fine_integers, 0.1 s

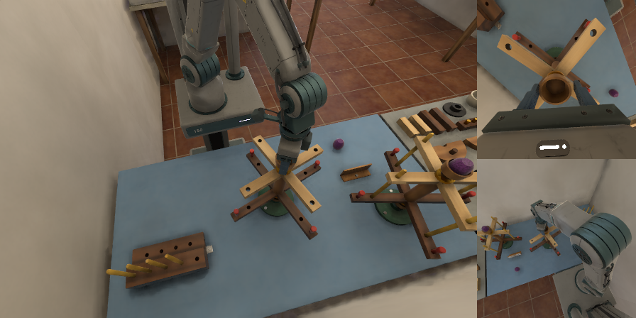R 486 169 293, 1 -1 -100, -85 52 -1, 68. Base. Camera 767 -12 799, -53 9 -84, 24 97 -5
48643,16892,29289,-15390,27336,-135,6800,0,0,0

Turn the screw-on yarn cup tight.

48614,16910,29245,-19263,24729,-133,6800,3,0,-4
